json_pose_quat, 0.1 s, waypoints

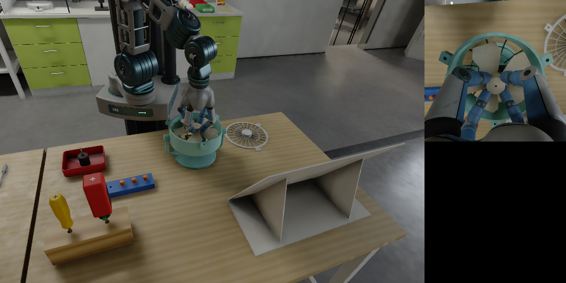R 313 326 141, -6 -3 -100, 39 92 -5, 30, tips 0 -24 157, 26 0 157, 0 25 157, -24 0 157. Base. Camera 1036 395 654, -78 -1 -62, -7 99 8
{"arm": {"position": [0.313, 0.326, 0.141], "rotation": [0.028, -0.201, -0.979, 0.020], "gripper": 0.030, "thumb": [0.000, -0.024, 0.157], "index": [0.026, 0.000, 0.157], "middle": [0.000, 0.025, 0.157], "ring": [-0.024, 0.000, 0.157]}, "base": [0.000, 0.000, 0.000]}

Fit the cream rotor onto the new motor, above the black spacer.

{"arm": {"position": [0.313, 0.326, 0.136], "rotation": [0.025, -0.202, -0.979, 0.018], "gripper": 0.016, "thumb": [0.000, -0.014, 0.153], "index": [0.008, 0.000, 0.148], "middle": [0.002, 0.006, 0.148], "ring": [-0.007, 0.000, 0.149]}}
